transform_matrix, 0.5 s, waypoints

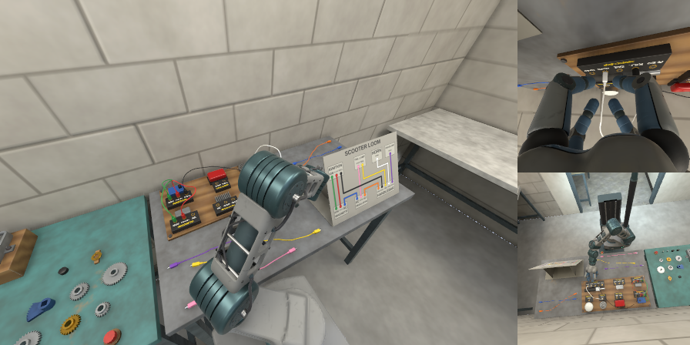R 506 -258 957, 69 -23 -69, 68 54 49, 40, tips 0 -33 160, 34 0 161, 0 26 158, -26 0 158. Base. Head -28 42. Camera 14 124 1555, 65 -34 -67, -46 -89 0
matrix: -0.263 0.679 0.685 0.506 0.808 0.543 -0.228 -0.258 -0.527 0.494 -0.691 0.957; gripper: 0.040; thumb: 0.000 -0.033 0.160; index: 0.034 0.000 0.161; middle: 0.000 0.026 0.158; ring: -0.026 0.000 0.158
base: 0.000 0.000 0.000
head: -0.483 0.740

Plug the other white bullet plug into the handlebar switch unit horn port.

matrix: -0.286 0.695 0.659 0.513 0.816 0.537 -0.213 -0.259 -0.502 0.478 -0.721 0.957; gripper: 0.038; thumb: 0.000 -0.029 0.158; index: 0.028 0.000 0.157; middle: 0.000 0.029 0.158; ring: -0.029 0.000 0.158
